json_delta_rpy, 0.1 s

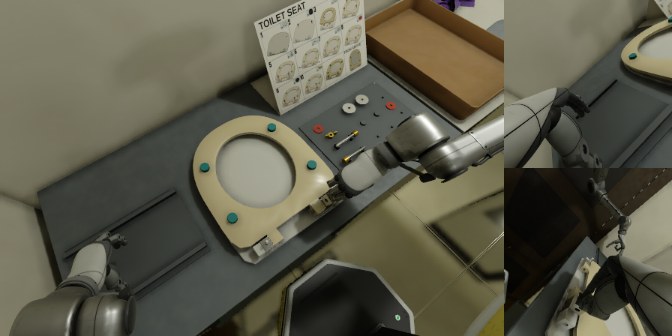R 384 -68 81, 20 20 -96, 0 98 21, 0, tips 17 40 134, 17 60 136, 7 48 70, -11 45 62. L 535 455 102, 0 -1 -100, -98 18 0, 83, tips 10 -1 134, 25 -101 135, 7 -101 136, -11 -43 71. Base. Camera 295 226 711, 40 -22 -89, -56 -83 -4

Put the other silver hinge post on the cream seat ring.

{"right": {"position": {"x": -0.1, "y": 1.6, "z": -2.2}, "rotation": {"roll": -1.5, "pitch": 0.0, "yaw": -0.2}}, "left": {"grip": 0.81}}
